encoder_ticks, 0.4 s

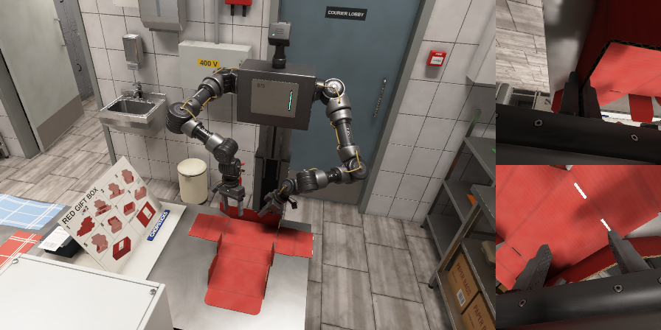R joints 85 16 -110 97 -60 -16 16, 527 -88 990, 18 13 -98, -44 -87 -19, 75. L joints 46 25 -65 96 -62 -21 46, 464 26 939, 5 -57 -82, 100 1 6, 3. Torso joints 909. Base. Camera 1516 159 1930, -81 -16 -57, -21 98 4
3020,2234,798,3152,1363,1870,2228,75,2570,2328,1304,3138,1341,1806,2572,3,909,0,0,2048

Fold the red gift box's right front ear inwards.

3012,2345,836,3277,1383,1888,2404,75,2570,2327,1304,3137,1340,1807,2572,0,908,0,0,2048
